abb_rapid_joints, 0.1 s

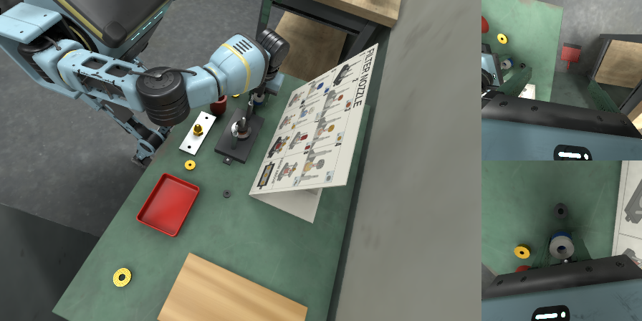R joints 135 5 -96 74 -80 88 -24, 558 23 16, 0 0 -100, 100 5 0, 38. L joints 159 43 -95 100 -63 103 -122, 487 221 197, 0 0 -100, 0 100 0, 110. Torso joints 264. Base. Camera 674 -513 650, -10 43 -90, 90 43 10
T_ROB_R: MoveAbsJ [134.8,5.2,-95.6,74.2,-79.7,87.9,-24.3], vmax, fine, tool0;
T_ROB_R: g_MoveTo 37.6;
T_ROB_L: MoveAbsJ [158.7,43.4,-94.9,99.6,-63.1,103.3,-121.5], vmax, fine, tool0;
T_ROB_L: g_MoveTo 110.0;
Set_torso [264.4];
Set_base [0.0,0.0,0.0];

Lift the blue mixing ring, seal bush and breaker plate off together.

T_ROB_R: MoveAbsJ [134.7,5.2,-95.6,74.2,-79.8,87.9,-24.4], vmax, fine, tool0;
T_ROB_R: g_MoveTo 49.3;
